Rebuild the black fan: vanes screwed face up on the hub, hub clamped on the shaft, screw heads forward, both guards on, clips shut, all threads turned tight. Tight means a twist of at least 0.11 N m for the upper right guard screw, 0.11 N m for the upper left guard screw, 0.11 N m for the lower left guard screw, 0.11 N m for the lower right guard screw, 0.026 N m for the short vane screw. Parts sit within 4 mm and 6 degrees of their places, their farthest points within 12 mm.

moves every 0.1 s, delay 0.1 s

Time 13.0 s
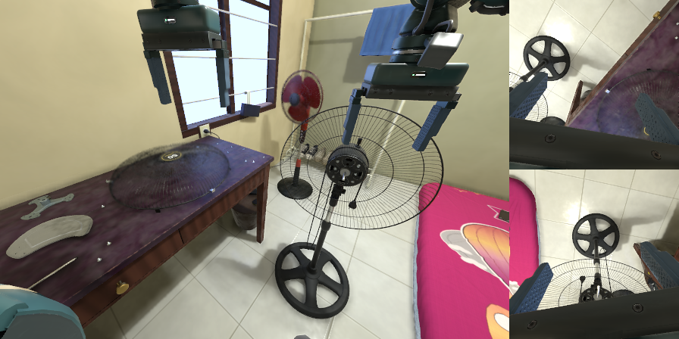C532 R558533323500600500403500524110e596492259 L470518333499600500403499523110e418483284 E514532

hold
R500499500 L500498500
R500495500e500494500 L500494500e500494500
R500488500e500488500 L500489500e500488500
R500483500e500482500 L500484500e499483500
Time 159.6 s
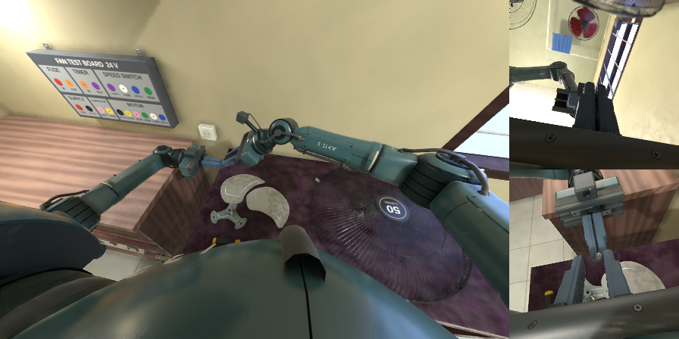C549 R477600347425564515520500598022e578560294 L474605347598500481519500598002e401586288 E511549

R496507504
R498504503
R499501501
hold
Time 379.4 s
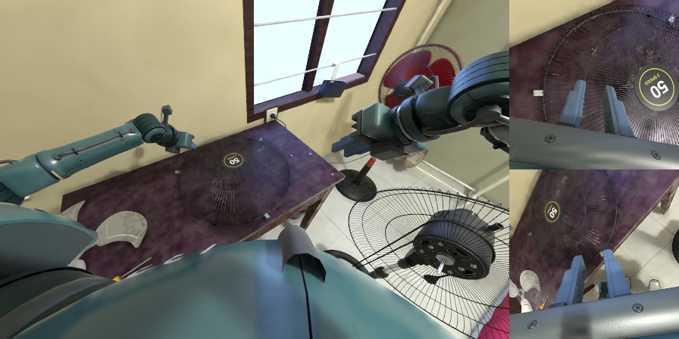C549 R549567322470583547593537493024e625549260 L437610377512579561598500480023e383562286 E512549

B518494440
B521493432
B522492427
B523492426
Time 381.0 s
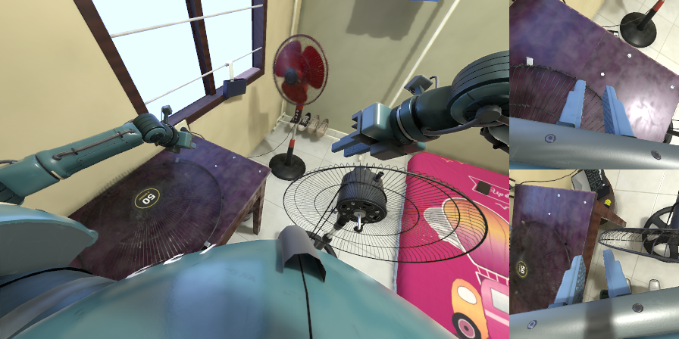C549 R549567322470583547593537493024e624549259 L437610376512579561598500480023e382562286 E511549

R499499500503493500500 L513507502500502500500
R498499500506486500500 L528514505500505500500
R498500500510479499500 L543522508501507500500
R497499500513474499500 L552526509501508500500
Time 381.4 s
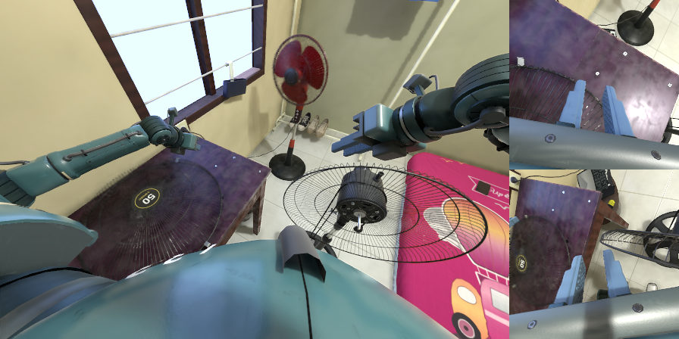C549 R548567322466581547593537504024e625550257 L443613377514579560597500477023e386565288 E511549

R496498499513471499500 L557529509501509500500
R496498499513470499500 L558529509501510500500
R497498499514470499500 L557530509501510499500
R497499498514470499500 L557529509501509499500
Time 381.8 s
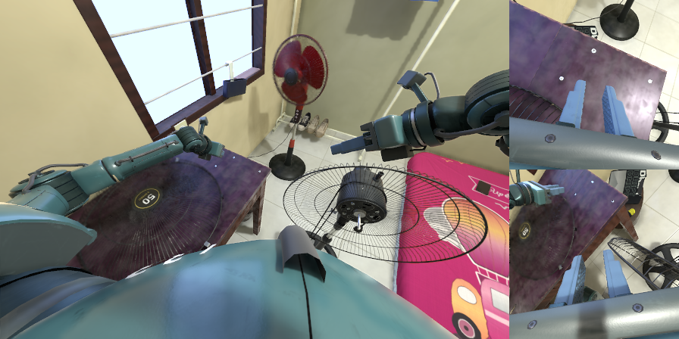C549 R547567322449574544583530547024e627552251 L465625382522578559594500465023e400575297 E511549

R497499497514470499500 L558529509501509500500
R497499497514471499500 L557529509501509500500
R497499497514471499500 L553533508501509500500
R498500497513471499500 L548536508501508499500
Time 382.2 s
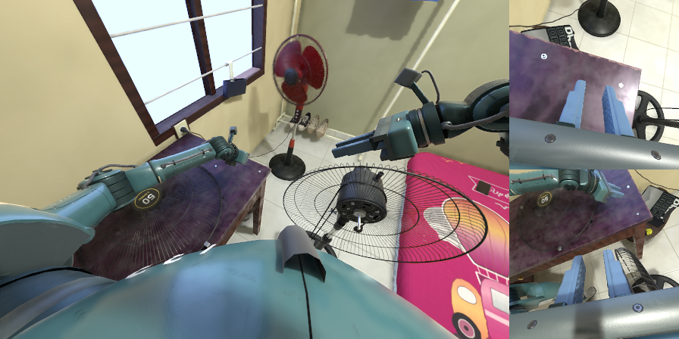C549 R546566321433567532555516582024e627555249 L490637386530577556588500452023e420582304 E511549

R498500497511475499500 L536534506501505499500
R499500497508482499500 L524528504500502500500
R499499498505490499500 L511516502
L503506501
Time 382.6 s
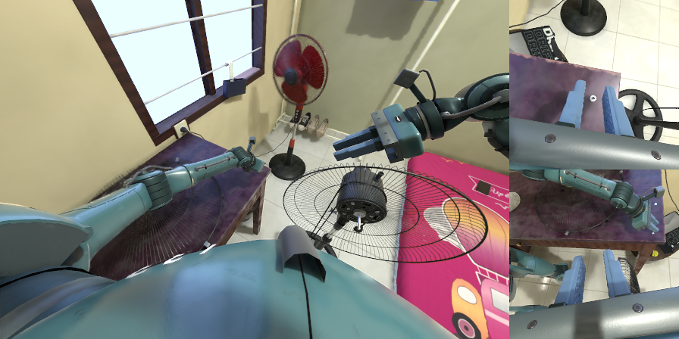C549 R545566320425564516523502597024e625558253 L506651388535577554584500445023e439585306 E511549

hold
L500500500
hold
hold
L499505499
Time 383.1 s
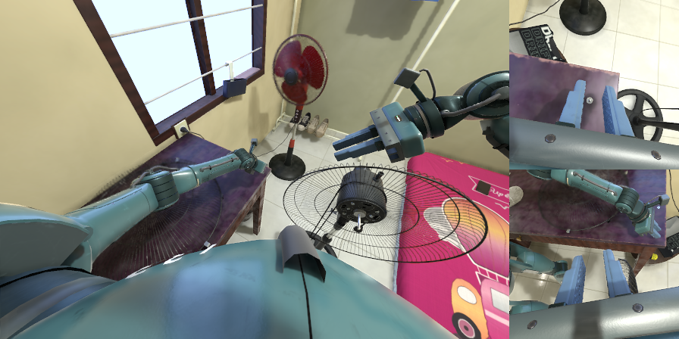C549 R545566319425564515520500598024e625558253 L507653389535577554584500445023e441586306 E511549

L498509498
hold
L500502499
hold
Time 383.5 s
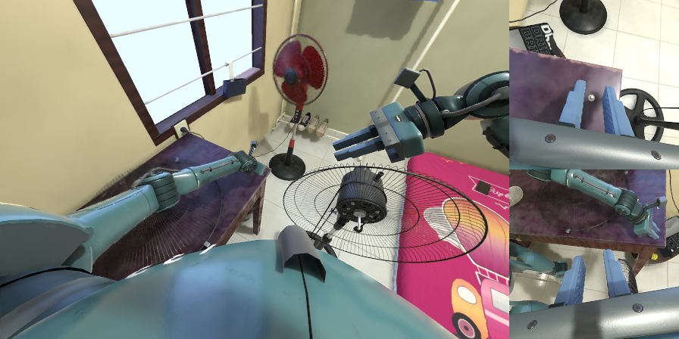C549 R545566319425564515520500598024e625558253 L507655388535577554584500445023e441586306 E511549

L500501500
hold
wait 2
L500502500
L500504500
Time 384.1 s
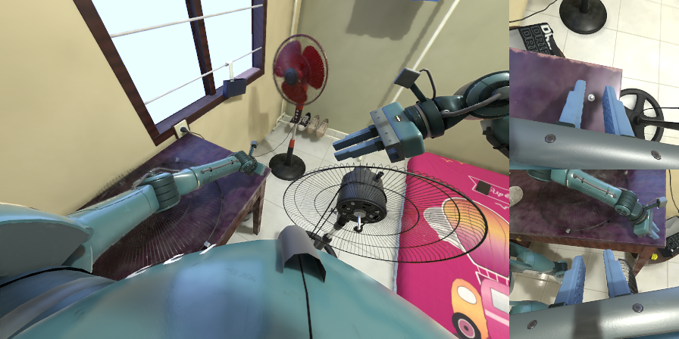C549 R545566319425564515520500598024e625558253 L507655388535577554584500445023e441586306 E511549

L500506500
L500506500
L500506500
L500505500
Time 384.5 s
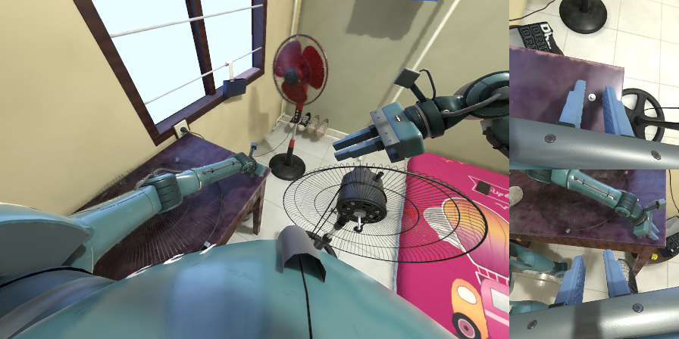C549 R545566319425564515520500598024e625558253 L507657388535577554584500445023e443587306 E511549

L500505500
L500505500e502497502
L500500500e499500500
hold
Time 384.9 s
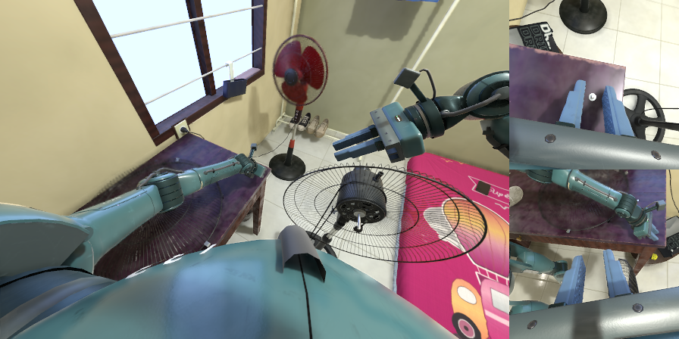C549 R545566320425564515520500598024e625558254 L507659389535576554584500445023e444586306 E511549

hold
hold
hold
hold
L499498500
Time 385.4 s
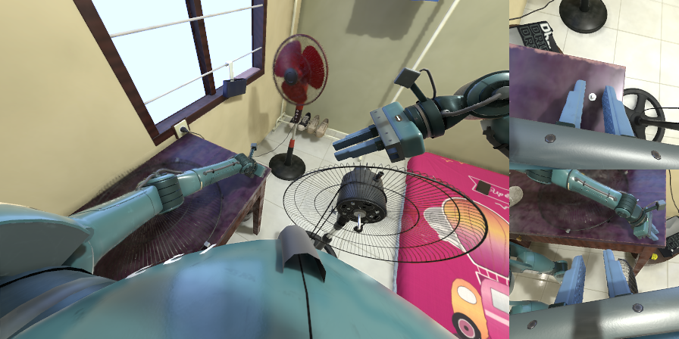C549 R545566319425564515520500598024e625558253 L507658388535577554584500445023e444587305 E511549

L499495500
hold
hold
L500500500
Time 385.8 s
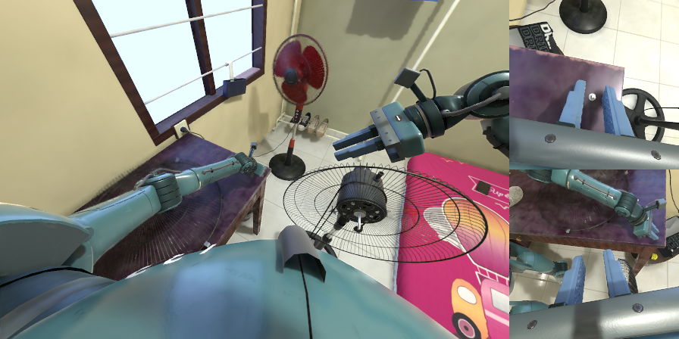C549 R545566319425564515520500598024e625558253 L506657388535577554584500445023e443587306 E511549

hold
L500500500501500500477
hold
hold
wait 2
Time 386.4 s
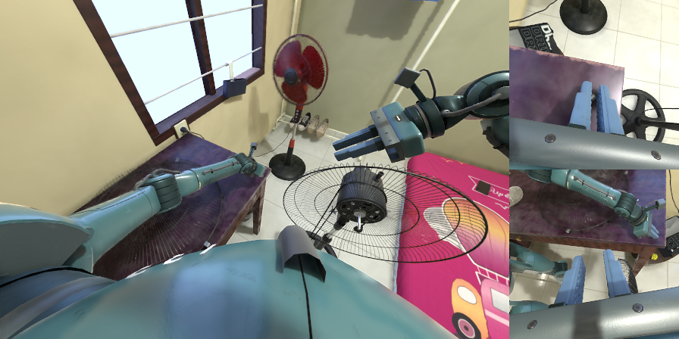C549 R545566319425564515520500598024e625558253 L507657388535576554584500445004e442587305 E511549

hold
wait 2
R493503505504505499500 L500486500499500498500
R484507510508510498500 L500473499497498496500
R474511514511514497500 L495468494491495490500
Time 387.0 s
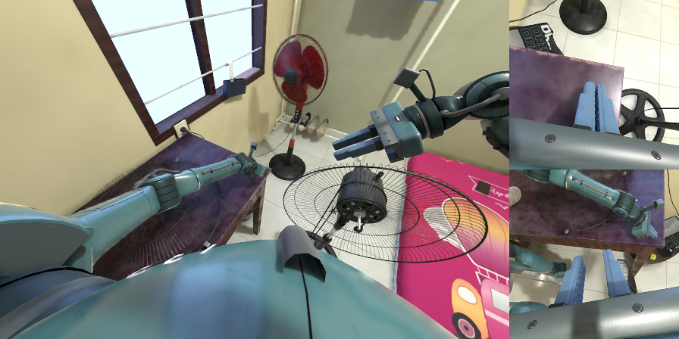C549 R544566320426564519522498597024e625558253 L506655388536576554584499446002e441587306 E511549

R468514517513516497500 L490473487484491483500
R464515519513516498500 L486478483479489478500
R463514519512513499500 L486482481477488476500
R462515518508509499500 L485482481476487475500
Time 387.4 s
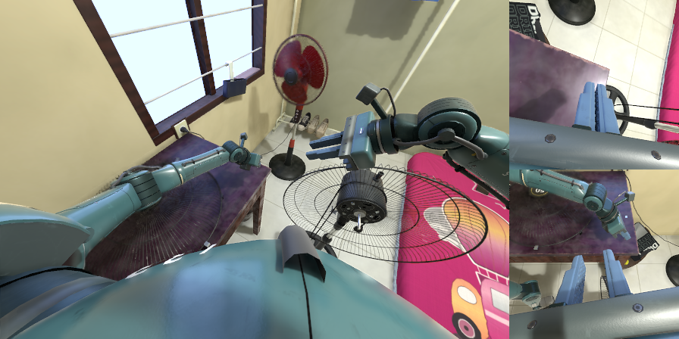C549 R533571326434563542540482590024e622562258 L504644385544577546586477455002e428585305 E511549

R461516516 L485482481476487475500
R460517515498498500500 L484482482476487475500
R460517513494493501500 L485482482476488476500
R460517512490488502500 L484481482475489477500
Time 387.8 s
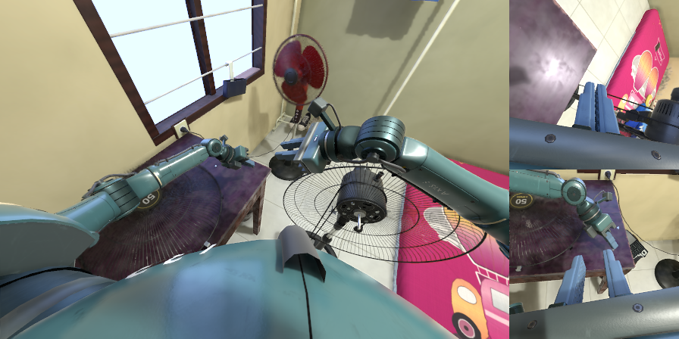C549 R515578334439559552547475584024e610569270 L496636375567569528573433491002e417586299 E511549

R460516510488485503500 L484481481473490479500
R462516509487484503500 L484481482472491481500
R463515509488485502500 L484481482471493483500
R463515511492489502500 L483481481469495484500
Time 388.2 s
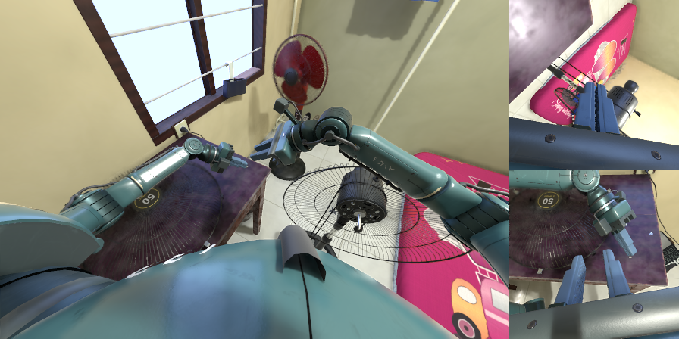C549 R498586339428564528530492595024e596571281 L489628368583554516548418530002e409588293 E511549

R462516513496495501500 L482481480468497485500
R463520512 L482480480467499486500e491494498
R465522510500500500500 L483480481466500488500
R472522507 L483480481466501488500
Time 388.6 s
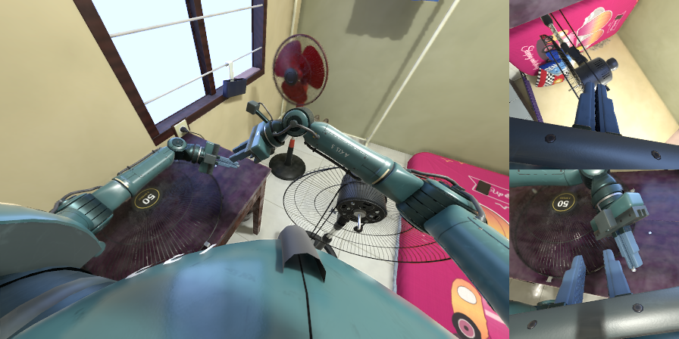C549 R484592343425564515520500598024e580572289 L483621360591541501530430564002e405587290 E511549

R480517505 L482480481466501488500
R490510502 L481480481466501488500
L482480483467501488500
L485483486472501490500
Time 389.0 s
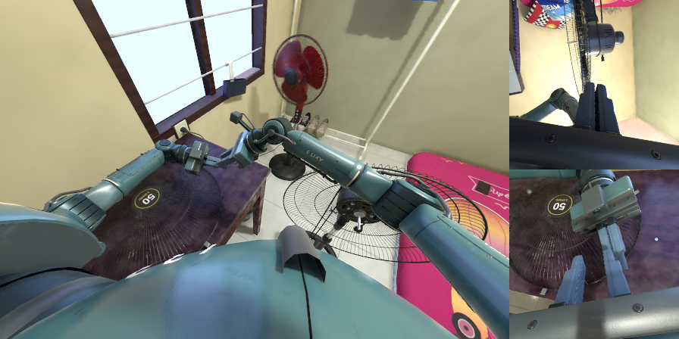C549 R473600346425564515519500598024e571574290 L474611351597517484521471593002e402586289 E511549

L489487490479501493500e493499495
L494493495489500496500e495498497
L498498498496500498500
hold
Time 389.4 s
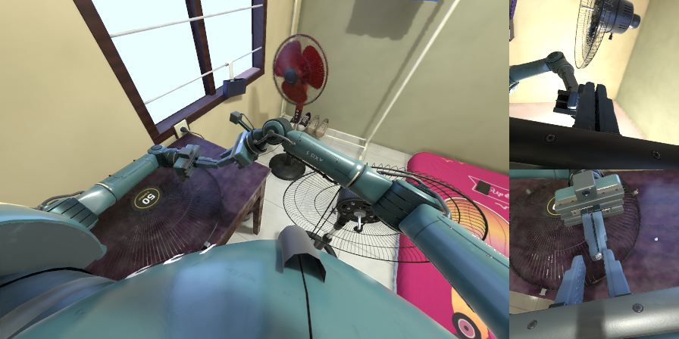C549 R473600346425564515520500598024e571574290 L469606347598501480520499598002e400586287 E511549

hold
hold
R498503502500500500491
R496507503
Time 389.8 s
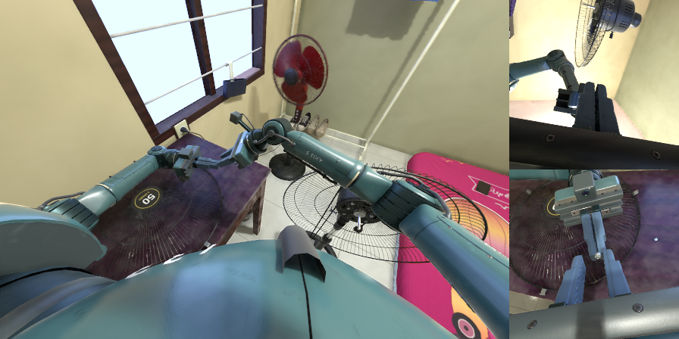C549 R473600346425564515520500598024e571574290 L469606346598500480520500598002e400586287 E511549

R494509504
R495508503
R497505502
hold
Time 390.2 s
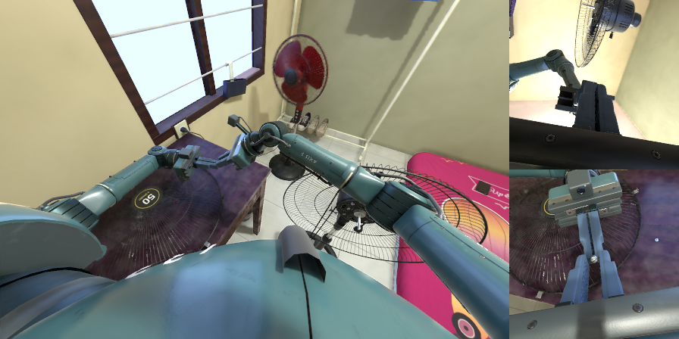C549 R471603347425564515520500598015e568575290 L469606346598500480520500598002e400586286 E511549

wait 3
R499501501
R497503501
R496503500
R497503500
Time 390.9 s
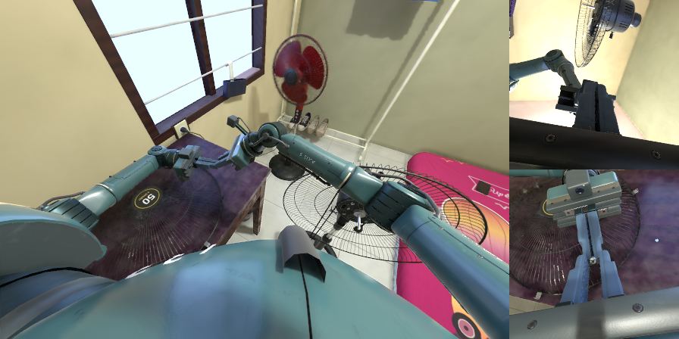C549 R470604348425564515520500598015e567575290 L469606346598500480520500598002e400586287 E511549

R501499500
R501499500
hold
hold
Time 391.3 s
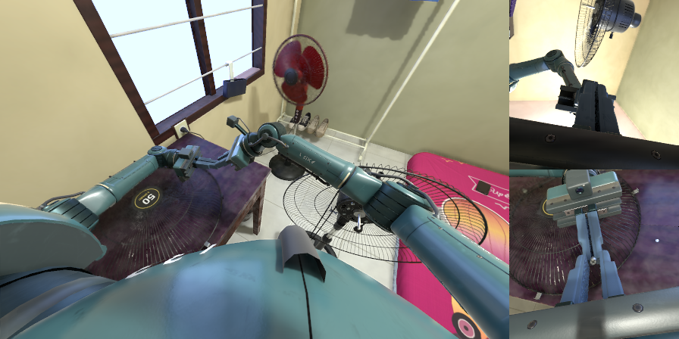C549 R470604348425564515520500598015e567575290 L469606346598500480520499598002e400586287 E511549

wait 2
R501500498
hold
R501500499
hold
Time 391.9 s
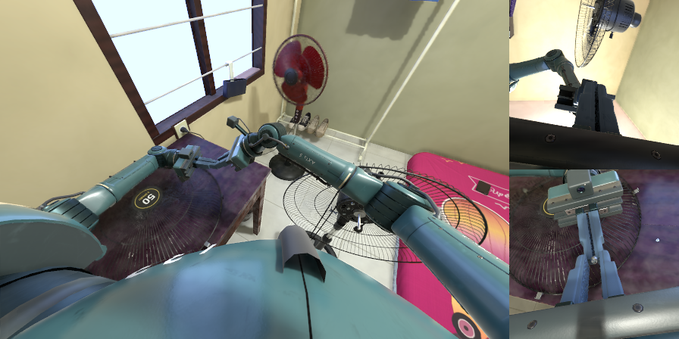C549 R470604347425564515520500598015e568575290 L469606346598500480520499598002e400586287 E511549

hold
R500500500500500500492
hold
hold
hold
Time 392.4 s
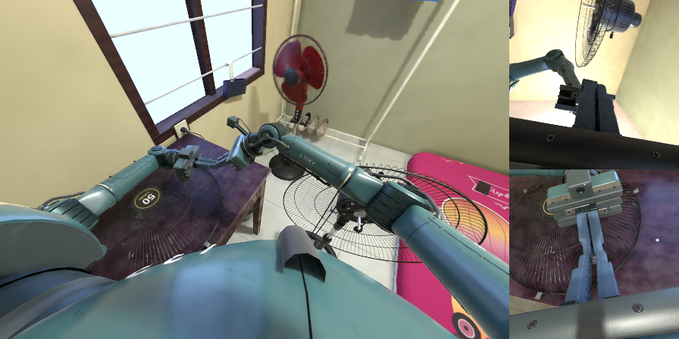C549 R470604347425564515520500598008e568575290 L469606346598500480520500598002e400586287 E511549

hold
R500500499500500500497
hold
hold
L500500501500500500518
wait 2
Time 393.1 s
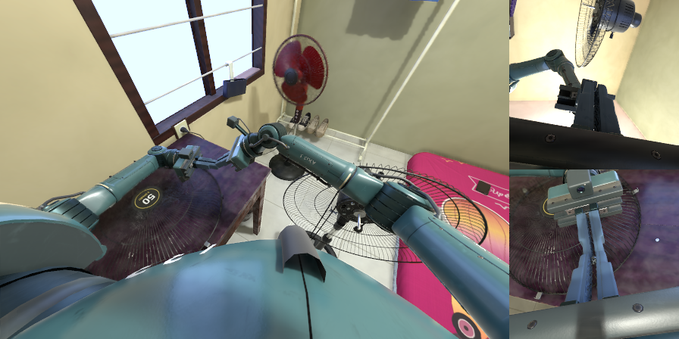C549 R470604347425564515520500598008e568575290 L469606347598500480520499598008e400586287 E511549

hold
hold
hold
B499500503
B495500514
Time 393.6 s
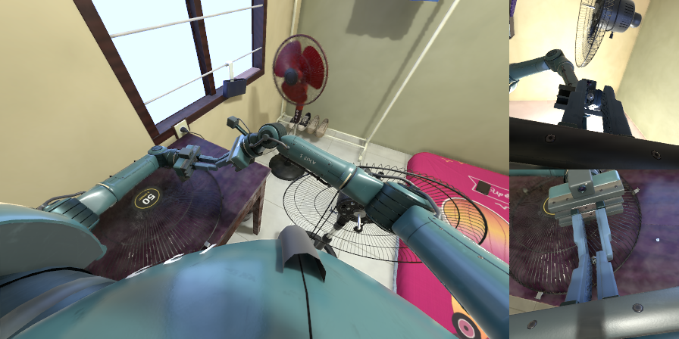C549 R470604347425564515520500598008e568575290 L469606347598500480520499598020e400586287 E511549

R500499500 B490501529
B485501544
B481502556
B478502565
